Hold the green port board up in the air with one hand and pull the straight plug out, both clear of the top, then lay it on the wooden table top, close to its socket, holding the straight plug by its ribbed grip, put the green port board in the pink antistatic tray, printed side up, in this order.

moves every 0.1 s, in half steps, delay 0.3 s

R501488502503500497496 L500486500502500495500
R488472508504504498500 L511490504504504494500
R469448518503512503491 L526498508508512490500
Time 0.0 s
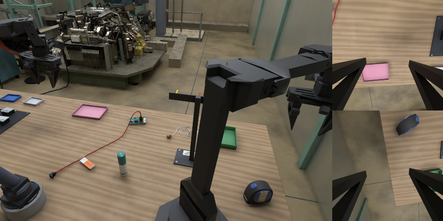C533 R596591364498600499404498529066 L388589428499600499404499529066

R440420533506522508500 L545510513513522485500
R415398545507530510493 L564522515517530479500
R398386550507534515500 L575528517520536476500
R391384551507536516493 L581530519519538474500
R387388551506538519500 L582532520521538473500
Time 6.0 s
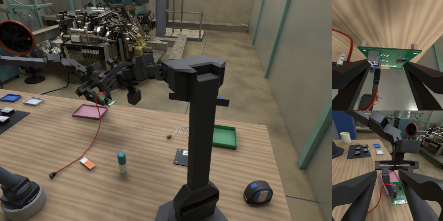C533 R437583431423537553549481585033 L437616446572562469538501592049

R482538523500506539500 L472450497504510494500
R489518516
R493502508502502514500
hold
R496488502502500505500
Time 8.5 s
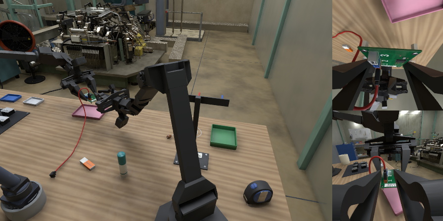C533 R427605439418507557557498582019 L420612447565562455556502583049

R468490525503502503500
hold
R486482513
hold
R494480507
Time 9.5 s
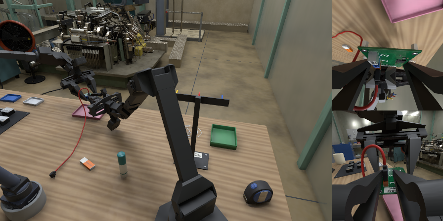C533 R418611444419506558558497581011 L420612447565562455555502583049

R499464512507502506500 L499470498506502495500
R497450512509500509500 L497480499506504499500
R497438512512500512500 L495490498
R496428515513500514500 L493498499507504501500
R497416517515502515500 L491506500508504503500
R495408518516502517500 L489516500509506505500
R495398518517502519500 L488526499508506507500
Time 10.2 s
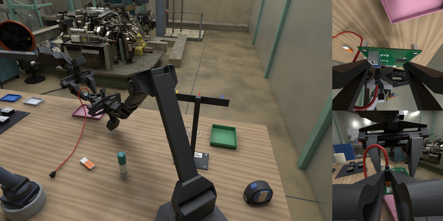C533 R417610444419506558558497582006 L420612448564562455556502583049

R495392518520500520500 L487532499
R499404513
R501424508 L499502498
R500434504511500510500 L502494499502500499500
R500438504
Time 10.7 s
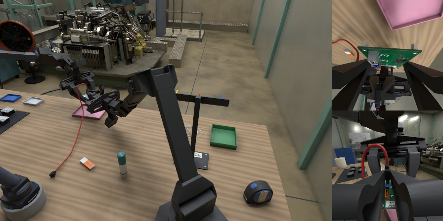C533 R416606445418501558558497582006 L419614448562565456557501582049

hold
hold
hold
hold
R516458506501504497500 L497486503
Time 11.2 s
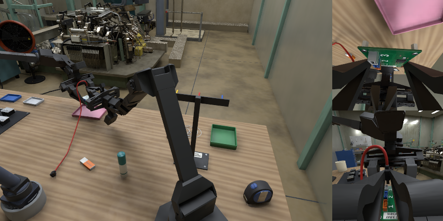C533 R416603445418497558558497582006 L418617448560567456558502582049

R531472506491504489500 L489482509
R554478509481506478500 L480480518
R572476514477508473500 L474476525
R578470518477510469500 L475472527503500497500
R579464519479510468500 L479470522
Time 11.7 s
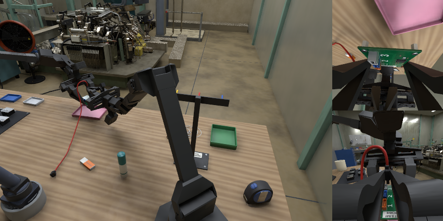C533 R417603445419501558558498581006 L417617448560567456558502582049

R572468518481510467500 L489470514504502494500
R563474518483510466500
R552478518484508465500
R545484517484506465500
R534500513484504464500
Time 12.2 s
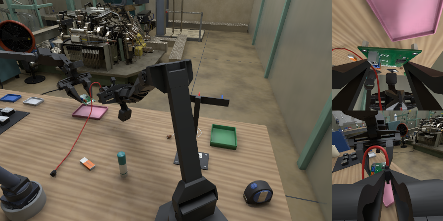C533 R430606448424528559562504578006 L413617452559567455558504582049

R526516510483502462500
R519528509482502460500
R514542507478502460500
R509548505476502460500
R510546507476502460500
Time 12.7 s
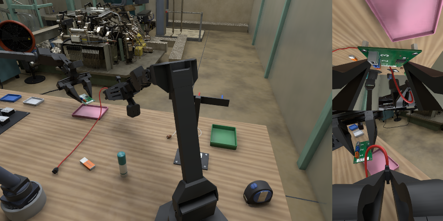C533 R440612449438557554569507572006 L413617452559567455558503581049

R510546507477504462500
R510544507477504462500
R507544506475506463500
R504542505476504465500
R501540506482504475500
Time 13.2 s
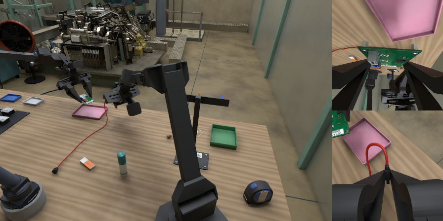C533 R443625449460582540574504567006 L413617452559567455558503581049

R499536507491502484500
R499528507
R498520505501500497500
R495508504
R495508504502500499500
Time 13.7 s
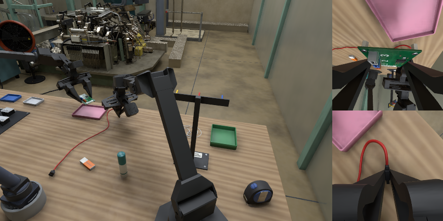C533 R445637449480595525577499564006 L413617452559567455558503581049

hold
hold
hold
hold
hold
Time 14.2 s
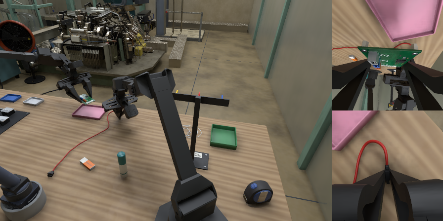C533 R445639449481595525577498564006 L413617452559567455558503581049

R498502501500500500510
R498498501502500499512
R498496501
hold
hold
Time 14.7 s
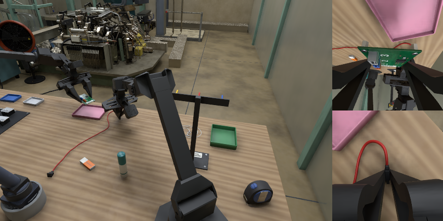C533 R445640449481595525577498564007 L413617452559567455558503581049

R496480502503500503506
R499452498
R507420497506500504507 L503470503504498494500
R515386489 L506468508506492493500
R519358485509500505504 L508466514505482491500
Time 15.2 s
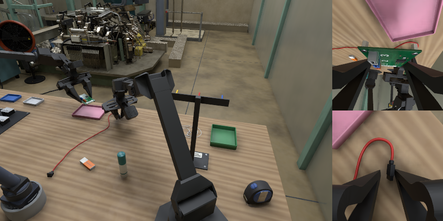C533 R445641448482595525577498564024 L413617452559567455558503581049

R526352475 L510466522506472489500
R530354465506500504503 L511466526505464487500
R533358457 L510472528504460485500
R532360455 L510480528504458485500
R530376458 L510492528505456487500
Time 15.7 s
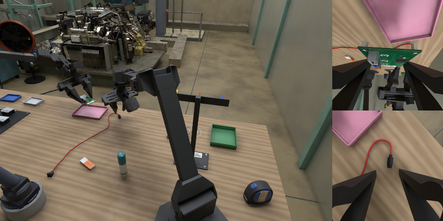C533 R448628445482595524577498564035 L413618453562567459553503585049

R525396467 L509504529505458487500
R517424479 L507520521504464489500
R510446489506500504503 L506526513503472492500
L503516507502482495500
hold
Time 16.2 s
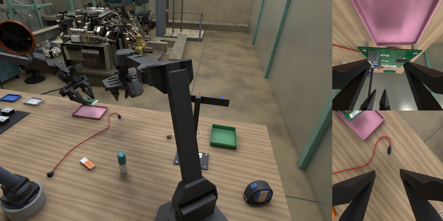C533 R453608437482595525577498564038 L414623458574563478527501596049

hold
hold
L504490500501498497500
hold
hold
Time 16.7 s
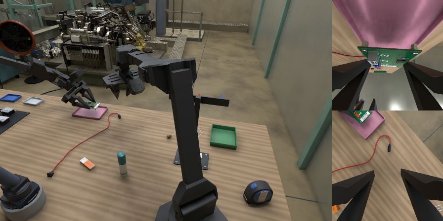C533 R455606436482595524577498564041 L414629460578562488516500599049

L504488500
hold
L504490500
L503500503
L505514506
L503528507499498498500
L503534507
L503528507
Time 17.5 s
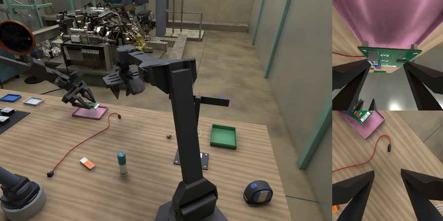C533 R455606436482595524577498564041 L415629460578562488515500599049

L501520508
L501510506
L501500506
hold
hold
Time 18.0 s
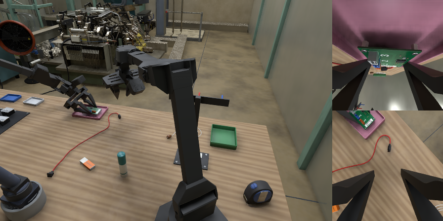C533 R455606436482595524577498564041 L415637460578562488515500599049

L501492506501498497510
L501492506501498497506
hold
hold
L501488506502498499506
L502468505504500498500
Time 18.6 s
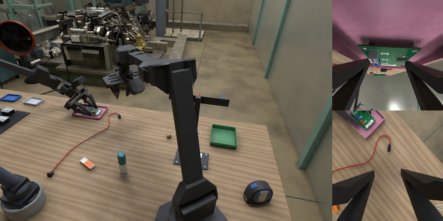C533 R455606436482595524577498564041 L415637460578561488515500599055

L503442503505500496507
L499412498
L492380493
L475362483
L463360475506502495500
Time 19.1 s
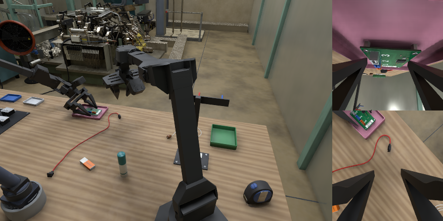C533 R455606436482595524577498564041 L414637460577562488514501599062

L459374477
L463394481
L475422489
hold
hold
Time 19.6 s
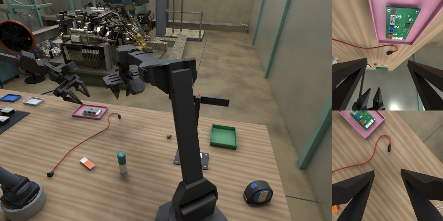C533 R455606436482595524577498564041 L410619456578562488515501599062

hold
L498468501
hold
hold
hold
hold
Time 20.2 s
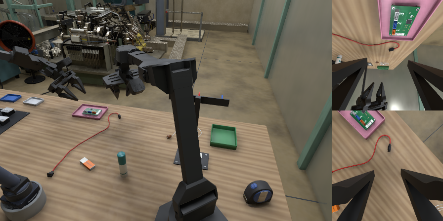C533 R455606435482595524577498564041 L407614454577562488515500599062

hold
hold
hold
hold
hold
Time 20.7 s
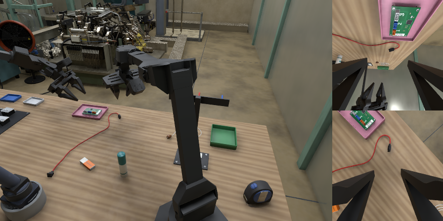C533 R455606435482595524577498564041 L406614454577562488515500599062

hold
hold
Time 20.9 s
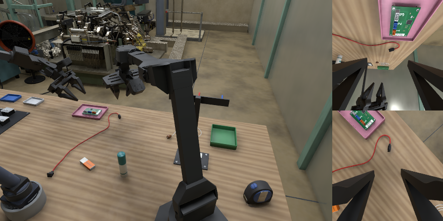C533 R455606435482595524577498564041 L406614454577562488515500599062

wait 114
L502468504
done
